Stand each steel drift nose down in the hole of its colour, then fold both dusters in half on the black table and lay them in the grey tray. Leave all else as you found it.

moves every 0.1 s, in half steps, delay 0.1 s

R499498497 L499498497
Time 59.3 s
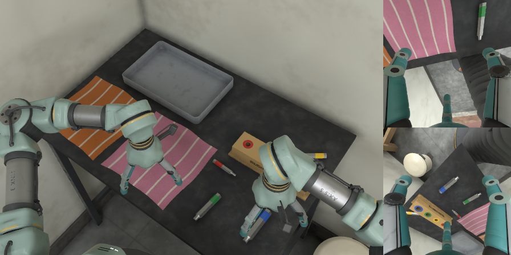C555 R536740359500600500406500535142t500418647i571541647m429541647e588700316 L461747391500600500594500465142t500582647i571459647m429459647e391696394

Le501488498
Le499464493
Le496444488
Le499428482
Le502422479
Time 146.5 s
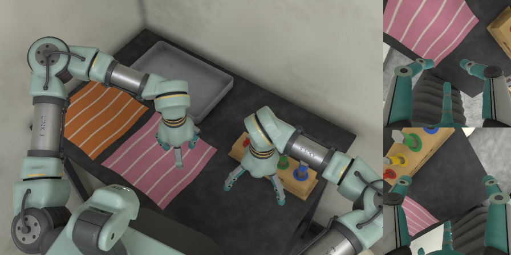C555 R531751386500600500471500404142t500418646i571541647m429541647e584697339 L480746406500600500583500556060t500538647i533481647m467481647e413671419

R498498499 B504524495
B507538492
B508549489
B510558487
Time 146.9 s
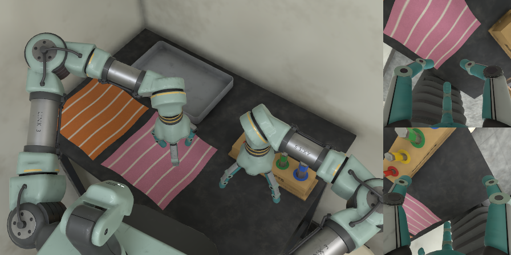C555 R523751392500600500469500405142t500418646i571541647m429541647e573697346 L471746413500600500584500554060t500538647i533481647m467481647e403671427

B511564486
B512567486
B512566486
B511563486
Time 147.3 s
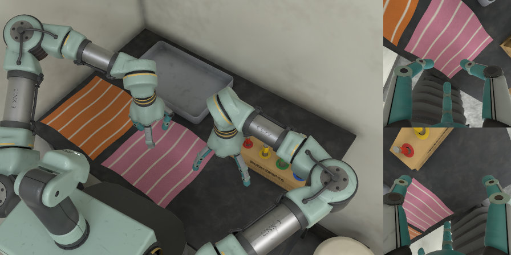C555 R507751404500600500466500406142t500418646i571541647m429541647e554697356 L456746426500600500586500551060t500538647i533481647m467481647e388671445

B510556487
B508546490
B506534493
B503521496
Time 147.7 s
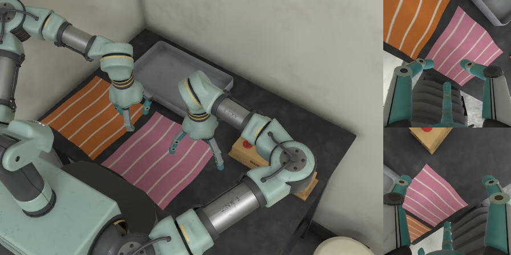C555 R491751416501600500462500407142t500418646i571541647m429541647e540697364 L441747441500600500588500548060t500538647i533481647m467481647e377671458

hold
hold
hold
hold
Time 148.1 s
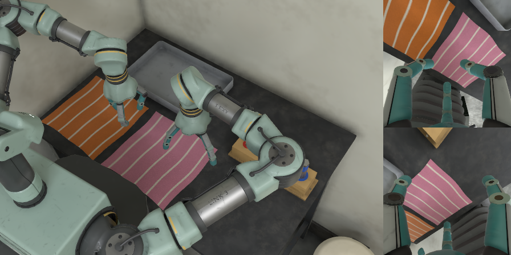C555 R491751416500600500462500407142t500418646i571541647m429541647e539697365 L441746441500600500588500548060t500538647i533481647m467481647e376671460

hold
hold
hold
hold
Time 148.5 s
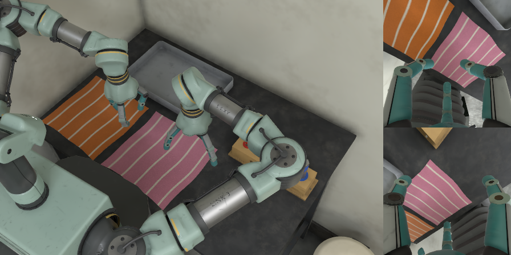C555 R490751417500600500462500407142t500418646i571541647m429541647e538697366 L441746441500600500588500548060t500538647i533481647m467481647e375671460

hold
R500502500t500508500i495497500m506497500 L502502501
R500506504t500513500i490494500m511494500 L504508506500498500500
R501510507t500512500i490494500m510494500 L506514511
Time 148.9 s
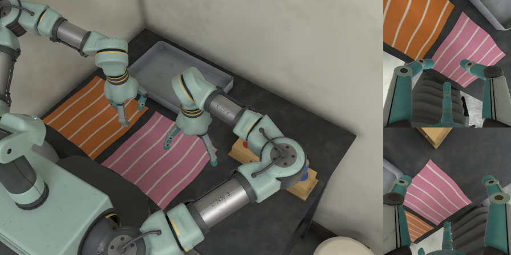C555 R491752417500600500462500407139t500423647i567539647m433539647e538697366 L441747441500600500588500548060t500538647i533481647m467481647e375672460

R501514509t500509500i491495499m509494499 L507518514500496500500
R504518512t500506500i491495499m510494500 L512524518500496500500
R504524517t500505500i491495500m510494500 L515530521500494500500
R505530519t500505500i490494500m511494500 L519536527500494500500
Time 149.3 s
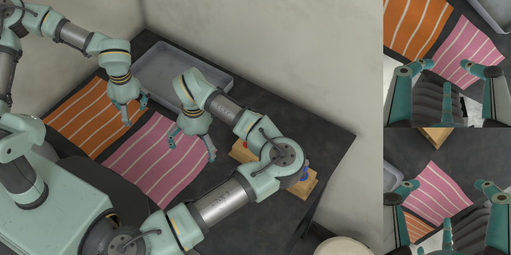C555 R491755419500600500462500407108t500436647i553531646m447530647e538699367 L443750444500600500587500550060t500538647i533481647m467481647e377674461

R504534521t500506500i489494500m510494500 L522540531500494500500
R505538524t500508500i490494500m510494500 L524546536500492500500
R506542526t500508500i490494500m511494500 L525550539501492498500
R507544529t500509500i490494500m511494500 L527554539501492498500
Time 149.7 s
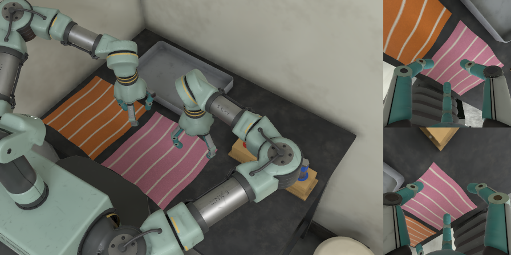C555 R492761423500600500462500407084t500445647i541524647m460523647e537703369 L447757450500600499585501553060t500538647i533481647m467481647e380679463

R507544529t500508500i495497500m504498500 L527554539503492499500
R507544529t500508500i496498500m504498500 L525554539502492501500
R506542526t500512500i497498500 L526554537500492500500
R507542525t500502499i496498499m504498499 L523550533500492500500
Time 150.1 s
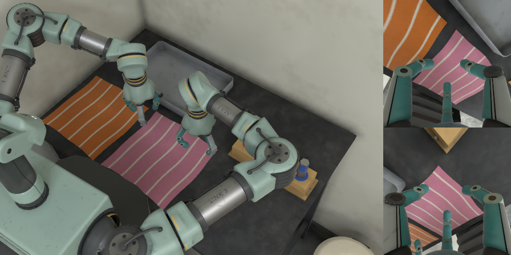C555 R494767427500600500462500407069t500454647i536520647m465520647e536707371 L450765455500600500583500556060t500538647i533481647m467481647e385685464

R507538520t500504499i491495498m509495498 L522546531501492498500
R506536518t500501500i499500500m501500500 L517542527
R503532514t500506500i497498500m503498500 L514536523501494498500
R502526512t500502501i503502501m496502501 L511530515
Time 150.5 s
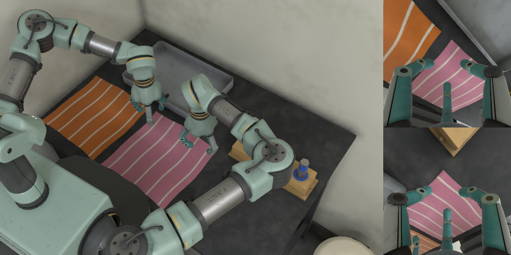C555 R495774431500600500462500407057t500460646i531518646m470517646e535711373 L454774461500600500580500560060t500538647i533481647m467481647e388691465

R501520509t500502501 L509522510
R500516504t500501500 L504518506
R499512502 L503514503
hold
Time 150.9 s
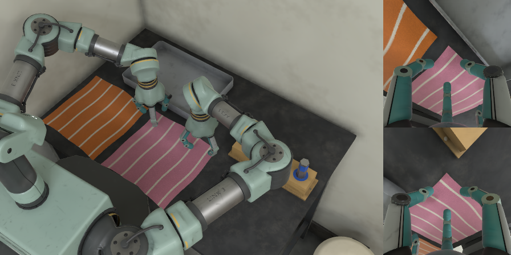C555 R495777432500600500462500407059t500462647i532519646m468519646e534713374 L455777462500600500580500560060t500538647i533481647m467481647e389694465

L500502500
hold
hold
R499502497500502500500 L499502497
R501510498 L501510498
